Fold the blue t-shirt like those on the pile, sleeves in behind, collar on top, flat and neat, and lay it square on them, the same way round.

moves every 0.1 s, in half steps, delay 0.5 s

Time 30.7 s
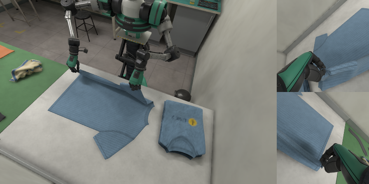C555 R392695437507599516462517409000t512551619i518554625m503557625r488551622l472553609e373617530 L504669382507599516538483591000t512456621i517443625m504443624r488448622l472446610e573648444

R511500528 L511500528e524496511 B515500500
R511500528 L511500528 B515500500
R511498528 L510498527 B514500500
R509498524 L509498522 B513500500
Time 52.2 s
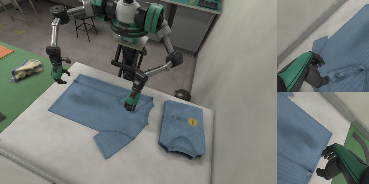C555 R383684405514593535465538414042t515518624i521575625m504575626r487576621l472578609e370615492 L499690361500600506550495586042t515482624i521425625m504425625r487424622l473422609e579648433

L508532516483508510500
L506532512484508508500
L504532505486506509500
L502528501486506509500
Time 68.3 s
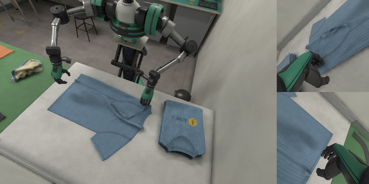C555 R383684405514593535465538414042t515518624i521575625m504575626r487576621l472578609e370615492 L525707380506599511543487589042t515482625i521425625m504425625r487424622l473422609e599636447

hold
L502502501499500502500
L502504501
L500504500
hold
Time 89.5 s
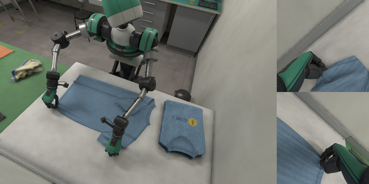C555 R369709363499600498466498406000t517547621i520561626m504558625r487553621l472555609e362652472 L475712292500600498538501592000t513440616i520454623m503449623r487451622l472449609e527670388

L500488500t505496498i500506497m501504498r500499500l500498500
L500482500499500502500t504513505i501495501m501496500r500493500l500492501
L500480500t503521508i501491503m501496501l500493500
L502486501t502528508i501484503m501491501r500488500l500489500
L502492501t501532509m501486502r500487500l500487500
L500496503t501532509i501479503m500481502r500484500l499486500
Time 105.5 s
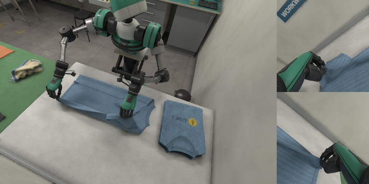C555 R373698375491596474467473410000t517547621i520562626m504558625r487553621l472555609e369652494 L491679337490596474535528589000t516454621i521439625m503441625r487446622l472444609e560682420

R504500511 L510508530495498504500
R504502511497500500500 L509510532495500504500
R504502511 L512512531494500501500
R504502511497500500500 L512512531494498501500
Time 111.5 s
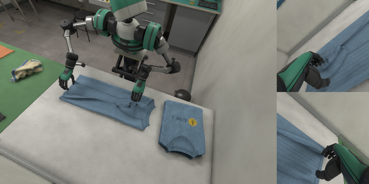C555 R384702404494599484466483408054t515512624i521581625m504581625r487582621l472584609e365647515 L507697382496600492540509591053t515488624i521419625m504419625r487418622l472416609e586685446

R500468510510500497500 L488472486503506500500
R498466509507500498500 L488474486503506500500
R498468509507500498500 L488474486503508500500
R498470509507500498500 L489476484500506500500
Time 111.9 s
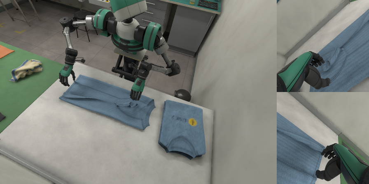C555 R385696409496599489465488407054t515512624i521581625m504581625r487582621l472584609e365644518 L506690381498600497544504590053t515488624i521419625m504419625r487418622l472416609e583683439

R498472506 L489478484500506500500
R496474505504500498500 L488480486500506500500
R496478505504500498500 L490482487500506500500
R498482503504500498500 L491486488500504500500
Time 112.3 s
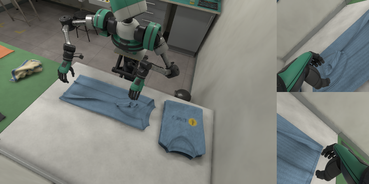C555 R385689411498600495465494407054t515512624i521581625m504581625r487582621l472584609e365642518 L504685378499600499549501587053t515488624i521419625m504419625r487418622l472416609e579681432

R499488502 L495490494
hold
hold
L500500500
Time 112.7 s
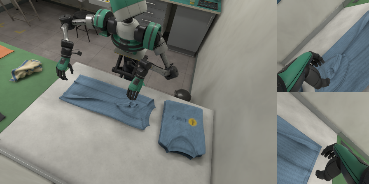C555 R384683413500600498465498406054t515512624i521581625m504581625r487582621l472584609e365641518 L501680375500600500553501585053t515488624i521419625m504419625r487418622l472416609e576680427

R502500501
R504502501501500498500
R510502500500500493500
R521504498500500487500
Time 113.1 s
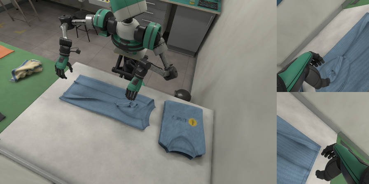C555 R384681413500600499465500406054t515512624i521581625m504581625r487582621l472584609e365641518 L500679374499600500554501584053t515488624i521419625m504419625r487418622l472416609e575679426

R534506498499500482500
R550506497500500473500
R560504497501500466500e499498494
R570502497501502458500e499498494
R578498496500504453500e500504497
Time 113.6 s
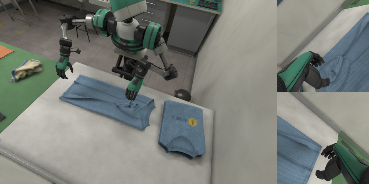C555 R386682413505600500465501406054t515512624i521581625m504581625r487582621l472584609e365641518 L500679373499600500554501584053t515488624i521419625m504419625r487418622l472416609e575679426

R587492497503506445500e500506493
R593482499505508439500
R597474500507510433500
R598462499511514426500
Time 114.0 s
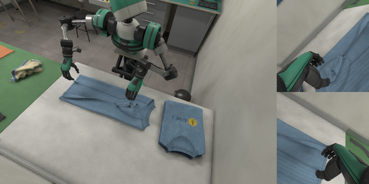C555 R400683412529596500466510406054t515512624i521581625m504581625r487582621l472584609e365641516 L500679374500600500554501584053t515488624i521419625m504419625r487418622l472416609e575680426

R594452498517516420500e500508493
R586440495521520418500e501506488
R576432489526522415500e501508488
R564426485531524411500e502514491
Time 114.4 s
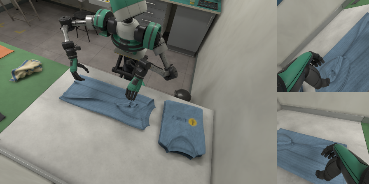C555 R423678412571570500470530409054t515512624i521581625m504581625r487582621l472584609e365643514 L500679374499600500554501584053t515488624i521419625m504419625r487418622l472416609e575679426

R547422478537528408500e503514490
R530426470543530405500e503514490
R512434464551530405500e503514490
R497446458555530406500e504516488
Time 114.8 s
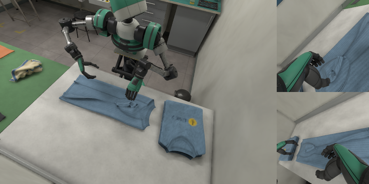C555 R440665410597525496482555418054t515512624i521581625m504581625r487582621l472584609e365645512 L500679374499600500554501584053t515488624i521419625m504419625r487418622l472416609e575679426

R483462452561530405500e504518488
R471482448567530407500e504514488
R464504448570530410500e506516489
R459522447573532412500e506518489
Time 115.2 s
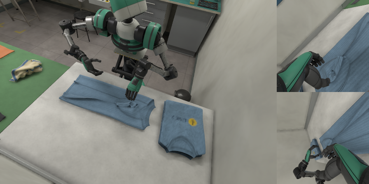C555 R447647404589464474514579440054t515512624i521581625m504581625r487582621l472584609e366647510 L500679374499600500554501584053t515488624i521419625m504419625r487418622l472416609e575679426

R454536448573536415500
R448548449574538418500
R446556455575542423500e506512482
R451562468575542429500e507512480
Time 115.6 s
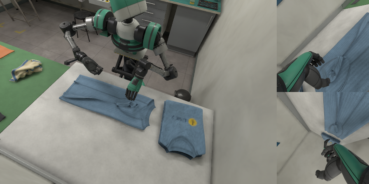C555 R438642390537440429565572473054t515512624i521581625m504581625r487582621l472584609e366651507 L500679373499600500554501584053t515488624i521419625m504419625r487418622l472416609e575679426

R462568487578538436500e507514480
R478572503577536440500
R494572521576530445500
R510564537574526448500e506504479
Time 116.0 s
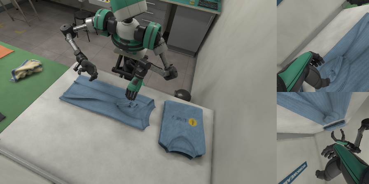C555 R427653379491474404590540481054t515512624i521581625m504581625r487582621l472584609e368654503 L500679373499600500554501584053t515488624i521419625m504419625r487418622l472416609e575679426

R523556550572522454500e507508480
R531546558570516460500e507508480
R533534562564512465500e508506483
R535526566560508470500e506506485
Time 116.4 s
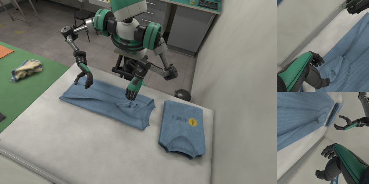C555 R420670380469538413595510471054t515512624i521581625m504581625r487582621l472584609e369655499 L500679373500600500554501584053t515488624i521419625m504419625r487418622l472416609e575679426

R537514565556506475500e506504485
R532506561550502480500e506504485
R528498556542500484500
R523496550535500486500
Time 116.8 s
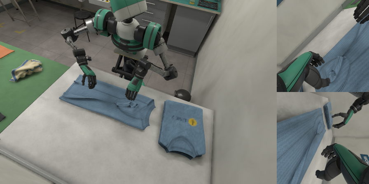C555 R427683393479582447592498460054t515512624i521581625m504581625r487582621l472584609e370657496 L500679374499600500554501584053t515488624i521419625m504419625r487418622l472416609e575679426

R517494540528498489500
R513494532523498492500
R510494523516498495500
R506496512510498497500
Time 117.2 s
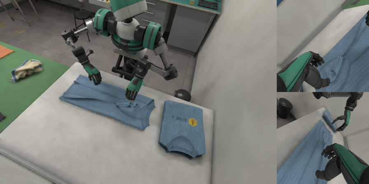C555 R434685407493598481591498458054t515512624i521581625m504581625r487582621l472584609e371658493 L500679374499600500554501584053t515488624i521419625m504419625r487418622l472416609e575679426

R501498506
hold
hold
hold
